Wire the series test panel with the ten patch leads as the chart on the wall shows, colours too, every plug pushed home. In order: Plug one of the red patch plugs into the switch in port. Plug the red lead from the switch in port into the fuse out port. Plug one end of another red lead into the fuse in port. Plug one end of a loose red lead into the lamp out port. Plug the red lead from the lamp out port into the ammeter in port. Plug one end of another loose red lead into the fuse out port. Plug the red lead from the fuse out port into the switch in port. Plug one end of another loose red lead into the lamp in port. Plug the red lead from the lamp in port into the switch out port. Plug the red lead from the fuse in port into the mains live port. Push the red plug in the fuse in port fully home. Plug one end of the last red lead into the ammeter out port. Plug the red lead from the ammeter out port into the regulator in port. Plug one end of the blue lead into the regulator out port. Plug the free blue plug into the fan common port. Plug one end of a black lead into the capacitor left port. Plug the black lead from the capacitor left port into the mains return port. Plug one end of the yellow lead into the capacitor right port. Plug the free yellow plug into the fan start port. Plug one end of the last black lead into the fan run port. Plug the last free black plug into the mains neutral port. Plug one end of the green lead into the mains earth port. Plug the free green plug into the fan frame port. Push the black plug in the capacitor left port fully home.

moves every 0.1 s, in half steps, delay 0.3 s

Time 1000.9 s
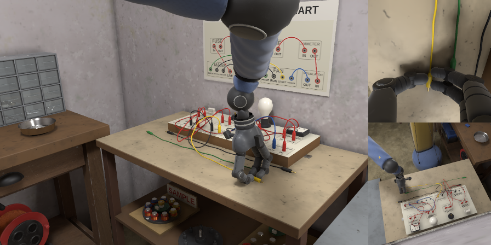C519 R551627471516599500574488566004t500486658i515511660m485513660e529497372

R497464500501500502500t500505497i500496498m500495498
R501452502509502514500t500506497m500494497
R507446505519506529500i500495498
R512450508526506541500m500493497
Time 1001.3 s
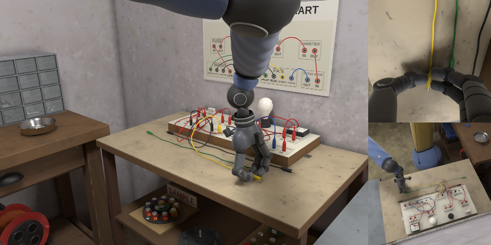C519 R551624472516599500574488566003t500486658i515511660m485512660e529496372

R515458511533506548500t500507496i500495497
R513466515537506550500e496498470
R510472515540506550500t500508495i500494497m500492496
R507474518541506549500
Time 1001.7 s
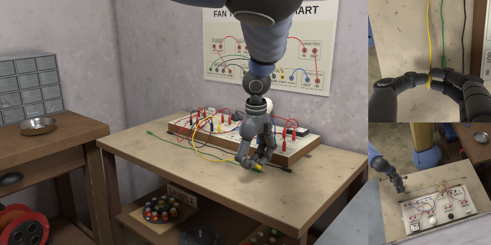C519 R553613473493599515578496562003t500486659i515510660m485512660e529491362

R505476519544506546500t500509495i500493497m500491496
R502480522547508544500
R500482521550510544500t500510494i500492496m500491495
R495486525553512542500
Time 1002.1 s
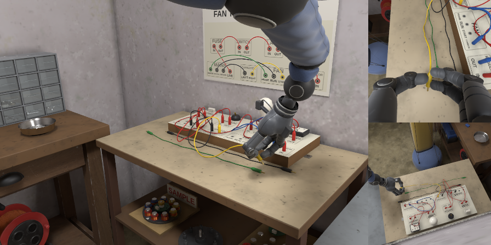C519 R554608478460582542580508559002t500486658i515510660m485512660e528495358

R493488529554514536500t500512493i500491495m500490494
R489490530550516529500e465578496
R485492528546518524500e459576482
R483490527541520518500t500513493i500490495m500488494e455578475
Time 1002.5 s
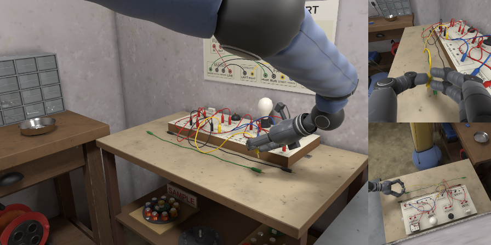C519 R554604484444546569581513557002t500486659i515510660m485512660e523509358

R482494525533522511500e451580470
R484494524531524508500t500514492i500489494e448580473
R482494528528526505500t500514491m500487493e444578471
R480494530524530501500e440576469
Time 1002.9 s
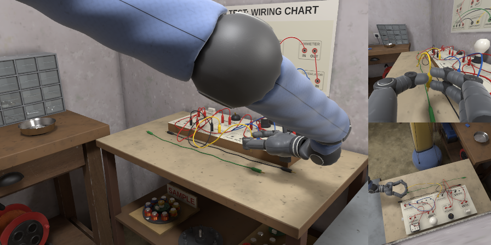C519 R552601492449513585586509550002t500487659i515510660m485512661e515523352

R479492534522536498500t500515490i500488493m500486492e438572466
R477490541516544494500e432570463
R478490545510552494500t500516489i500487492m500485491e427572462
R480488545503558495500
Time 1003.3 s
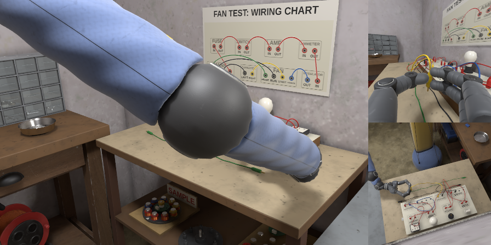C519 R549600498466496594594503534001t500487659i515510660m485512661e503536344

R488486544498560494500
R493486542493562498500t500517488i500486491m500484490
R498488541490564501500e435568513
R505490537490564503500e432576537
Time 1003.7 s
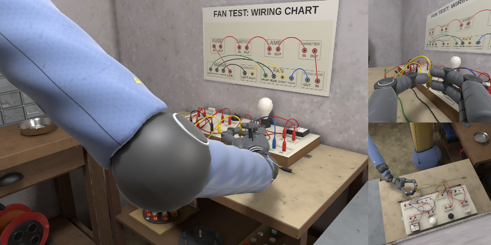C519 R546598509503493600600497497001t500487659i515510660m485512661e489549336

R512492537492564506500e422588566
R515498534495562507500e420588588
R519502531496558508500
R520512527498552507500
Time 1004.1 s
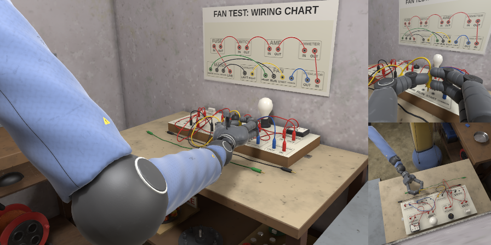C519 R549595517547501588588495453001t500487659i515510660m485512661e475565343

R519524523500546506500
R515528518502534506500
R507528512501520504500
R501520504500510503500
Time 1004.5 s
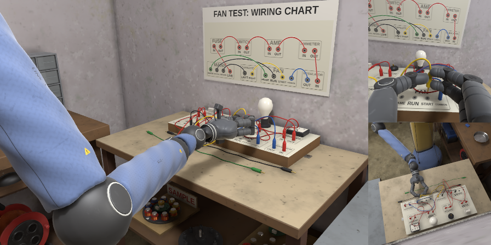C519 R554598523577506563564498423001t500487659i515510660m485512661e459580367

R498512501
R499504498
R497500500500502500500t500514491i500488493m500486493
Rt500513492i500490494m500488493
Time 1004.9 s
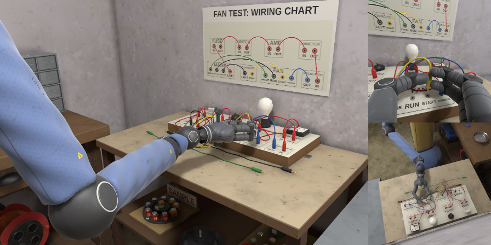C519 R557603525584508554554500416001t500487659i515510660m485512661e454583375

hold
R497498500
hold
hold
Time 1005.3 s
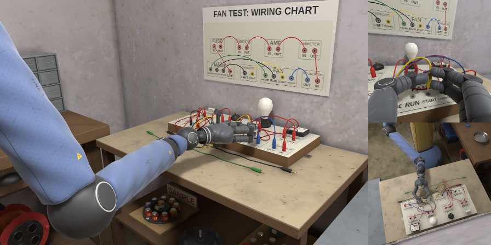C519 R557604526585508553553500415002t500487659i515510661m485512661e453584376

hold
R497500500497500497500e511496501
R496504501493500495500
R498506501
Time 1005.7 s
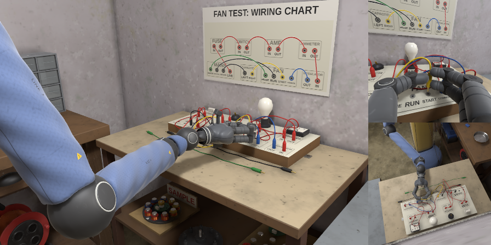C519 R557604526585508552553500415002t500487659i515510661m485512661e453584376

R498506501499500498500
R501504502
R501502502
R503500503
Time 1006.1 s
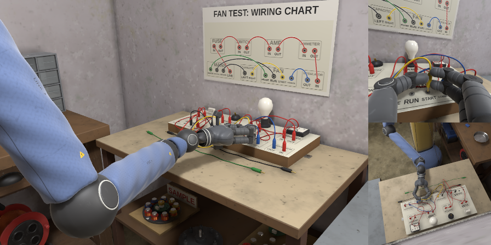C519 R557607526585507552553496415002t500487659i515510661m485512661e454583377

R503500503
R498500501
R496502498
R496502498
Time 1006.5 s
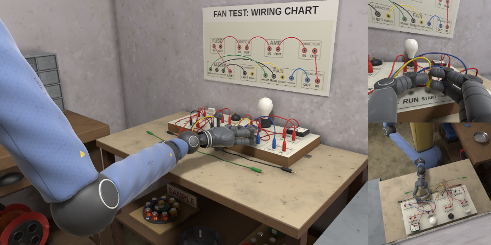C519 R558608526585507552553496415002t500487659i515510661m485512661e455583378

R497502500
hold
Rt500515491i500488493m500486493
Rt500516489i500487492m500485491
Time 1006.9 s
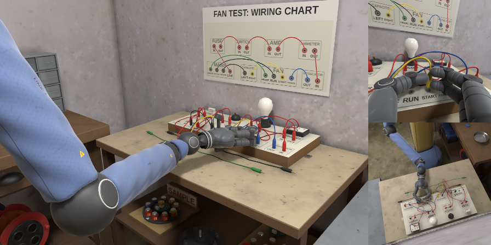C519 R558609526585507552553496415002t500487659i515510661m485512661e454584378

Rt500518488i500486491m500484491
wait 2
R499504498
R499508498
R496512498
R497512500
R497514500
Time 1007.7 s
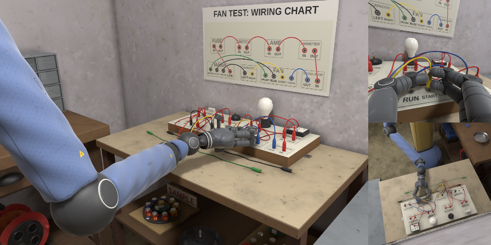C519 R558609526585507552553496415002t500487659i515510661m485512661e454584378

R497518497
R497520497
R499514498
R499514498
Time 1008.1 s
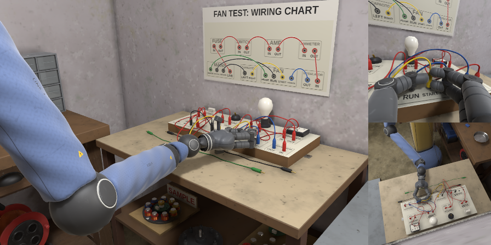C519 R558611526585507552553496415001t500487659i515510661m485512661e453584379

hold
R499508498
R499502498
R497500497
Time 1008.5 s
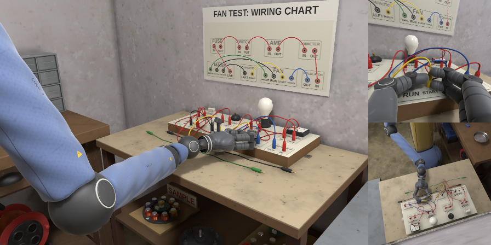C519 R558612526585507552553496415001t500487659i515510661m485512661e453584379

hold
hold
Rt500516489i500487492m500485491
Rt500507494i500495496m500493495
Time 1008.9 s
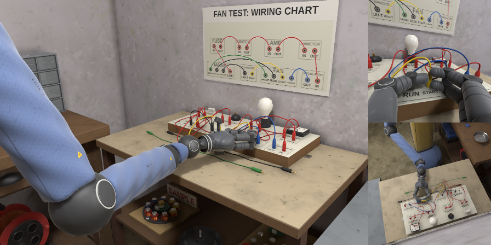C519 R558612526585507552553496415001t500487659i515510661m485512661e453584379

Rt500497499i500505499m500503498
Rt500493500i500508499m500506499
Rt500493500i500509500m500507499
R497498500m500507500
Rt500498500i500502501m500505501
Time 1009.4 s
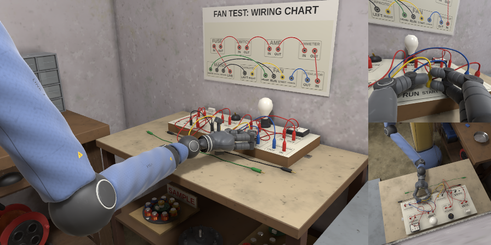C519 R558612526585507552553496415006t500485658i515513660m485513659e453584379

Rt500501500m500504501
Rt500501500
Rm500502501
hold
Rm500501501
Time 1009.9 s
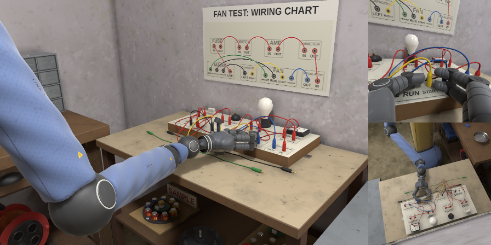C519 R558612526585508552553496415016t500481659i515518661m485520660e453584379

Rm500500501
R493496495
R487496490m500499501e504496489
R474490485m500499500
R459482477m500498500
R452478465498500504500m500499499
R453474453493500511500m500499499e494496437
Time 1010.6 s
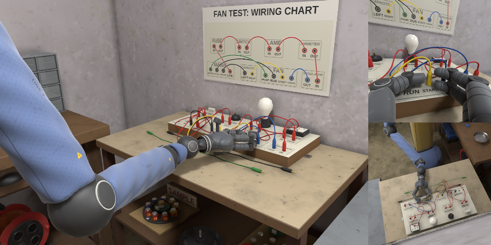C519 R556612525585508552553496415016t500481659i515518661m485520661e453584376

R455468444489500517500t500493500i500506499m500506499e502490428
R460462440487500522500m500506500e505486428
R472452448486494517500t500493500i500507500m500506500e522474424
R495442463486482502500t500497500e554454415
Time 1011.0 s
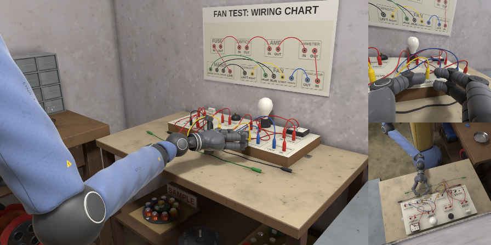C519 R546607516584515552553496415015t500480659i515518661m485518660e450584362

R517444473485470492500m500502500e566442411
R529458478485464489500i500501500e575428409
R536468480486460486500
R540474479484458484500
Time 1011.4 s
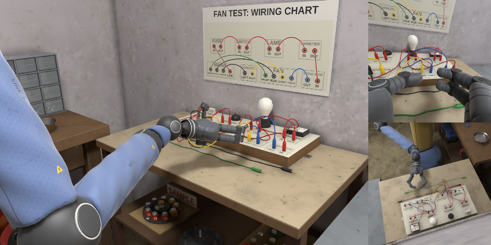C519 R542597506578527557561491421029t500473659i515525660m485525660e459575344

R542478478482456484500
R545480476482452481500
R548484473481450477500e598372452
R550486469478446474500e594374466
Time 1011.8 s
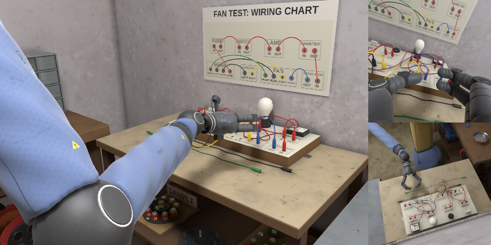C519 R549592502564527572577477440030t500473659i515526660m485526660e473561331

R553486466478444471500e583382480
R553488466480444470500
R548490467480442467500
R545492467482444466500
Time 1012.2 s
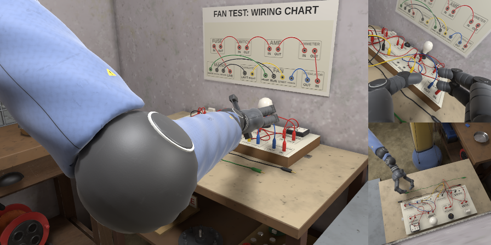C519 R559589497540529587586455475030t500473659i515526660m485526660e493536321

R541494468483450467500
R534496472486454470500
R529496476487458472500
R525498479487460472500
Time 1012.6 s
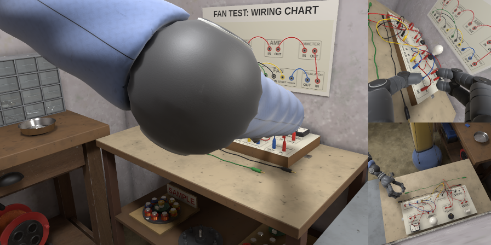C519 R570588490507537593570432521030t500473659i515526660m485526660e508514323

R523498481488462473500
R521500482487466475500e529490556
R517500486488468476500
R514502488488468476500
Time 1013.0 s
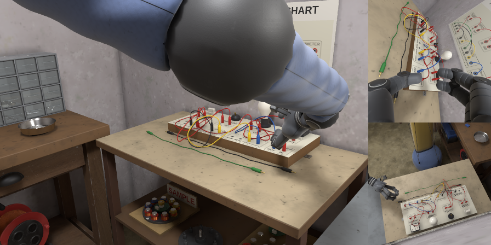C519 R575589485488545588543422546030t500473659i515526660m485526660e516506331

R515502490485468476500
R514504491485468476500
R512504493485466476500
R510504494482468476500
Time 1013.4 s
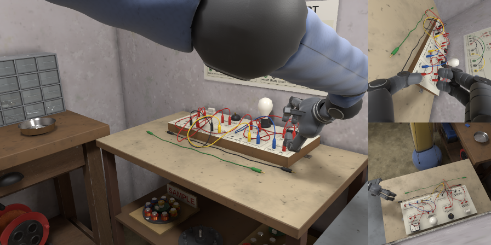C519 R579591482477555580515421559030t500473659i515526660m485526660e521502342

R510504497481468474500
R509510498480466473500
R510512502476462471500
R508516504470460468500
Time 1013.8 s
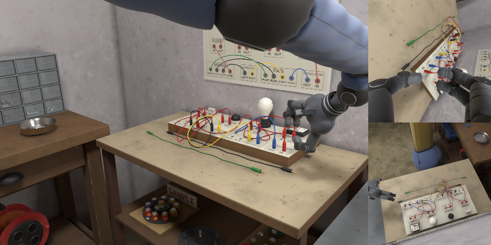C519 R582593480471567569489426567030t500473659i515526660m485526660e525497352

R508520509465458461500
R506526513461458460500
R504532517458460459500
R503536519458464459500
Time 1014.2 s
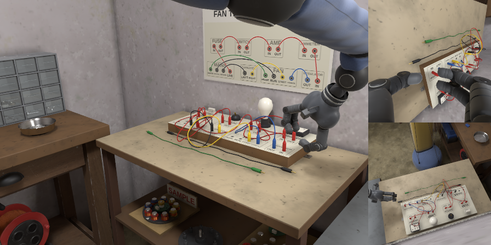C519 R585599479472585544450448569030t500473659i515526660m485526660e531490372

R500534518463472466500
R500530516471480472500
R498526510480488480500
R497522505488492489500
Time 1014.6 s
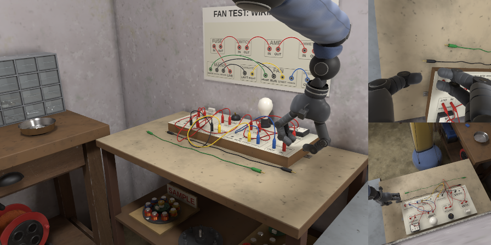C519 R587607482491599512421485559030t500473659i515526660m485526660e532487391

R497514503495496494500
R497506500497498497500
R497500500
hold
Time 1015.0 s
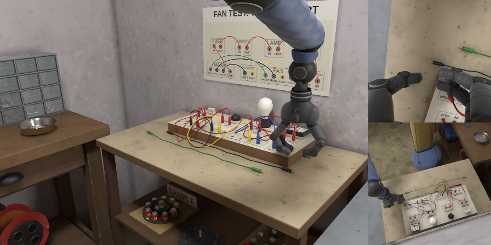C519 R587613484502600499415502552030t500473659i515526660m485526660e531488398

hold
hold
hold
R490518482500490500500e499506498
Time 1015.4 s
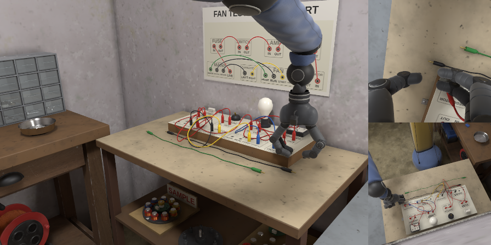C519 R588614484503600499414503552030t500473659i515526660m485526660e531489399

R484538469499482498500
R488538476
R494538487500496500500
R497528500
R497516500
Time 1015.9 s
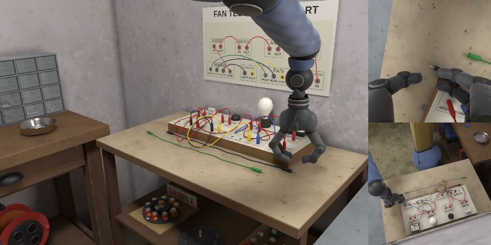C519 R586619480503600499411503545030t500473659i515526660m485525659e531490396

R494508500
R496504498
R493500495
R489498491
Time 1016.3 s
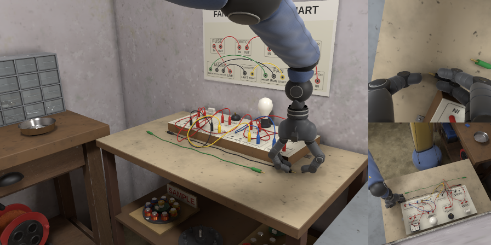C519 R586626480503600499410503544030t500473659i515526660m485525660e530493397

R484496484
R479496481
R475496477
R474496475
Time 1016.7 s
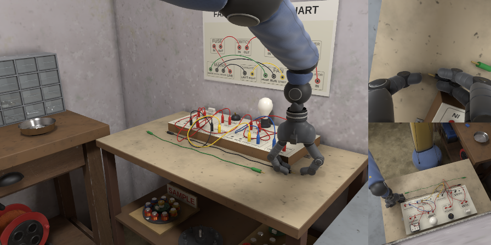C519 R584627478503600499410503544030t500473659i515526660m485525660e530493394

R475496477
R478496480
R486492486
R492486496
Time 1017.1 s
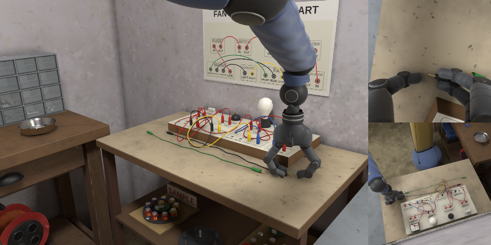C519 R580627474503600499410503544030t500473659i515526660m485525660e531492388

R497470500
R499456498500504500500t500501500
R499452490500520497500i500499500m500499500
R500454484499538496500e503484487
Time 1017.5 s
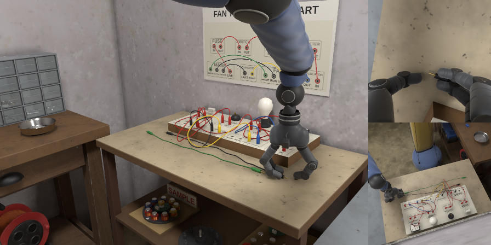C519 R577626471503600499410503544030t500473659i515526660m485525660e531491384

R500458487500552494500
R497466490502560493500
R489476493503562495500
R487478500506560495500
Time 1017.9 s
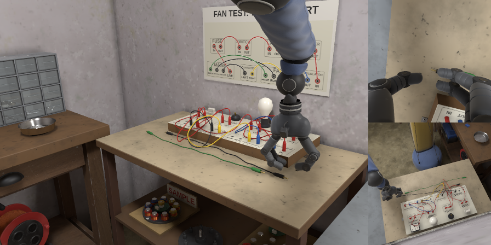C519 R578615469506600498421505562029t500474659i515525660m485525660e532486378

R486484502507560496500
R484490503510562497500
R484492509510562497500e497512497
R483494511509562498500e498510504
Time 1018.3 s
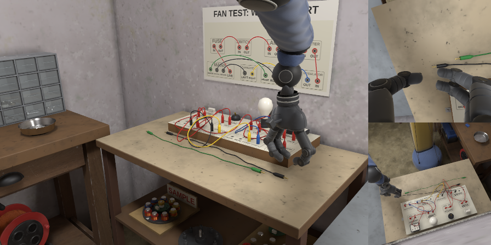C519 R577610468509600499459505591028t500474659i515525660m485525660e531488373

R483500514509562498500e498516510
R483504514509562498500e496520511
R486506517506560498500
R489508517506560498500
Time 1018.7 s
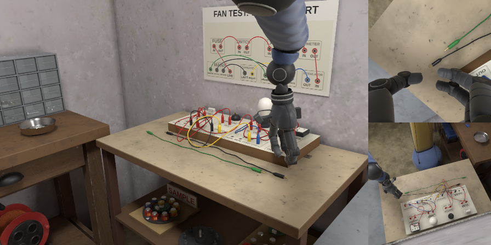C519 R574609470511599500500500600028t500474659i515525660m485525660e531489372

R489512515506552498500
R492510512504542499500
R494510508502530499500
R497506505500518497500
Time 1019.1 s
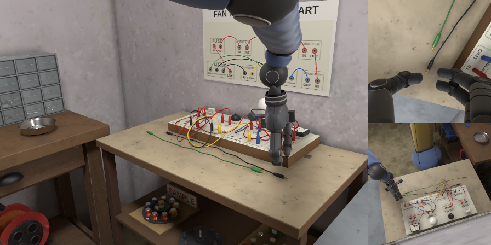C519 R571612474513599500551494586028t500474659i515525660m485525660e530494375

R498504504502510499500
R497502503502506499500
hold
hold
